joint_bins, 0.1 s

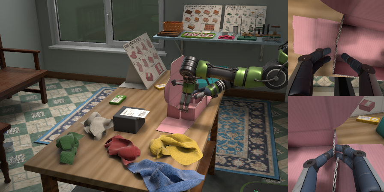R joints -8 -13 86 75 -25 27, 523 -143 820, 88 -14 -46, -17 -99 -2, 0, tips 0 -9 145, 12 5 144, -12 4 145. L joints -10 16 78 40 -88 89, 536 69 847, 14 -3 -99, -15 -99 0, 26, tips 0 22 145, 12 -21 147, -12 -21 146. Torso joints 668. Base. Camera 409 1473 1466, 21 -91 -37, -98 -22 -2

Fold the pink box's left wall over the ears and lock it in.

128 128 128 128 128 128 0 128 128 128 128 128 128 128 128 128 140 129 125 140 123 110 51 128 128 128 128 128 128 128 128 128 128 128 128 128
